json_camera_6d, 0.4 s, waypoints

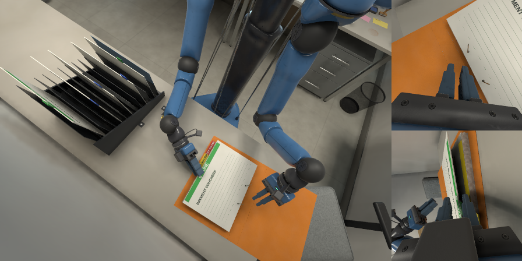R 10 168 708, 51 86 10, -44 16 89, 23. L 238 263 660, -48 64 60, -44 -77 47, 13. Base. Camera 760, 11 -37 -92
{"right": {"position": [0.010, 0.168, 0.708], "rotation": [-0.744, 0.491, -0.454, -0.436, 0.158, 0.886], "gripper": 0.023}, "left": {"position": [0.238, 0.263, 0.660], "rotation": [-0.758, 0.034, -0.651, -0.439, -0.765, 0.471], "gripper": 0.013}, "base": [0.000, 0.000, 0.000]}

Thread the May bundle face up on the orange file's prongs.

{"right": {"position": [-0.047, 0.137, 0.704], "rotation": [-0.686, 0.511, -0.518, -0.514, 0.163, 0.842], "gripper": 0.022}, "left": {"position": [0.197, 0.227, 0.657], "rotation": [-0.713, -0.044, -0.700, -0.370, -0.825, 0.428], "gripper": 0.013}, "base": [0.000, 0.000, 0.000]}
